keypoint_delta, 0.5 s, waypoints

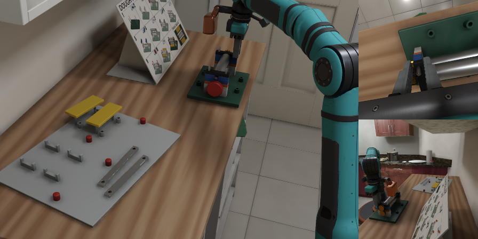R 243 699 1509, 0 100 0, -27 0 -96, 21. Camera 807, 3 55 84, 100 -6 0

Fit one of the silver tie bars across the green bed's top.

R476451465500500501500500501
